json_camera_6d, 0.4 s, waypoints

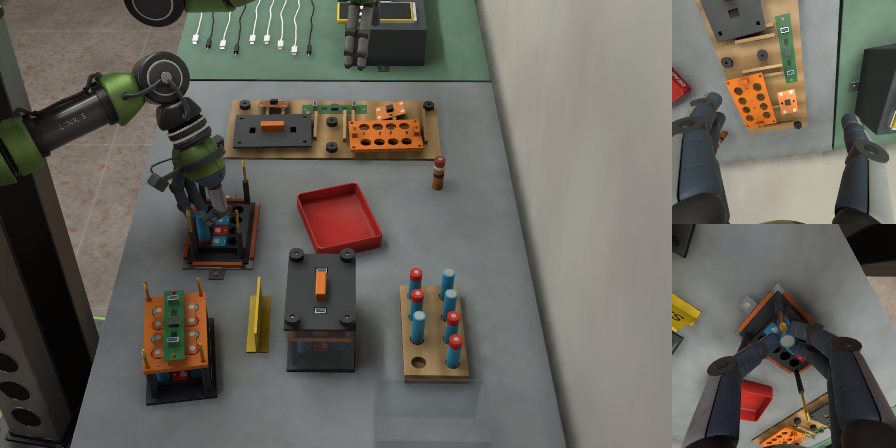R -209 -16 1356, -6 69 72, -75 -51 42, 8, tips 0 -12 145, 12 13 146, -12 13 146. L 53 -333 1562, 0 73 69, 27 -66 70, 126, tips 0 75 145, 12 -74 147, -12 -74 147. Base. Camera 1004, 0 -73 -69
{"right": {"position": [-0.209, -0.016, 1.356], "rotation": [-0.655, 0.520, -0.548, -0.753, -0.508, 0.418], "gripper": 0.008, "thumb": [0.000, -0.012, 0.145], "index": [0.012, 0.013, 0.146], "middle": [-0.012, 0.013, 0.146]}, "left": {"position": [0.053, -0.333, 1.562], "rotation": [-0.963, -0.182, 0.198, 0.269, -0.661, 0.701], "gripper": 0.126, "thumb": [0.000, 0.075, 0.145], "index": [0.012, -0.074, 0.147], "middle": [-0.012, -0.074, 0.147]}, "base": [0.000, 0.000, 0.000]}

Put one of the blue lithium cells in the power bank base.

{"right": {"position": [-0.209, -0.010, 1.361], "rotation": [-0.655, 0.520, -0.548, -0.753, -0.508, 0.418], "gripper": 0.000, "thumb": [0.000, -0.004, 0.142], "index": [0.012, 0.005, 0.143], "middle": [-0.012, 0.006, 0.144]}, "left": {"position": [0.053, -0.333, 1.562], "rotation": [-0.964, -0.176, 0.198, 0.264, -0.660, 0.703], "gripper": 0.126, "thumb": [0.000, 0.075, 0.145], "index": [0.012, -0.074, 0.147], "middle": [-0.012, -0.074, 0.147]}, "base": [0.000, 0.000, 0.000]}
